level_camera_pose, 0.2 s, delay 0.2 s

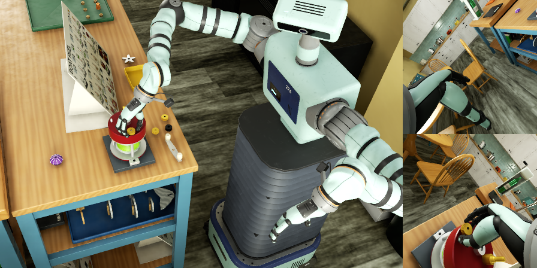R -137 1035 974, 2 100 0, -84 2 -55, 27, tips 13 20 104, 21 60 106, 4 59 105. L 288 940 582, 0 100 0, 91 0 40, 81, tips 13 10 103, 18 -89 104, 3 -90 105. Base. Camera 1188, 6 73 68, 100 -8 0
R466759494502600500416502445027t500500500i500500500m500500500 L572735395500600500591500540081t500500500i500500500m500500500 B500500500

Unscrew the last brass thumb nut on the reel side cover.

R465759493500600500407500537027i499497500m502499500
